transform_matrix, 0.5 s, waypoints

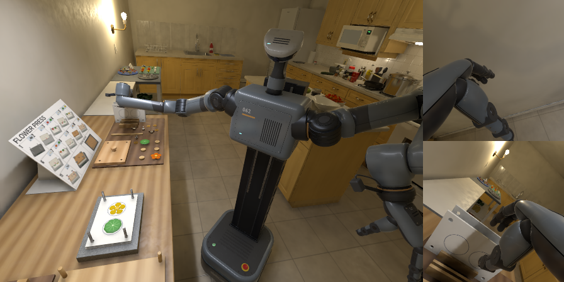R 119 -914 1038, -27 -29 -92, -61 -68 40, 62, tips 17 7 123, 27 86 125, 6 86 124, -13 40 66. L 379 442 1116, -1 0 -100, -50 -86 1, 96, tips 17 13 122, 29 -106 123, 6 -107 125, -18 -107 121. Camera 839 223 1548, -72 -45 -53, -57 82 8
right matrix: 0.742 -0.615 -0.267 0.119 -0.670 -0.682 -0.293 -0.914 -0.002 0.396 -0.918 1.038; gripper: 0.062; thumb: 0.017 0.007 0.123; index: 0.027 0.086 0.125; middle: 0.006 0.086 0.124; ring: -0.013 0.040 0.066
left matrix: 0.865 -0.502 -0.009 0.379 -0.502 -0.865 -0.004 0.442 -0.005 0.008 -1.000 1.116; gripper: 0.096; thumb: 0.017 0.013 0.122; index: 0.029 -0.106 0.123; middle: 0.006 -0.107 0.125; ring: -0.018 -0.107 0.121

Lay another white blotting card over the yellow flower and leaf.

right matrix: 0.722 -0.632 -0.280 0.114 -0.692 -0.661 -0.291 -0.920 -0.002 0.404 -0.915 1.034; thumb: 0.017 0.007 0.124; index: 0.027 0.085 0.125
left matrix: 0.865 -0.502 -0.009 0.379 -0.502 -0.865 -0.004 0.443 -0.006 0.008 -1.000 1.116
